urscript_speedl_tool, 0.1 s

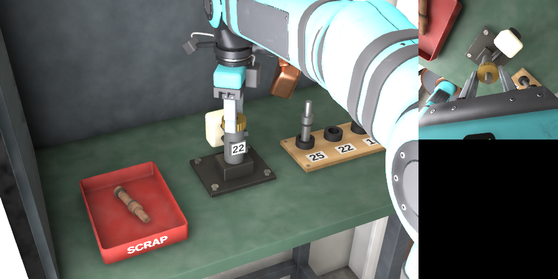R 32 501 801, 0 100 0, 26 0 97, 44. Camera 1453, -2 56 83, 100 3 0

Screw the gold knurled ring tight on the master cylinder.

speedl(in_tool([0.000, 0.000, 0.000, 0.00, 0.00, 0.00]), a=5)
rq_move(177)
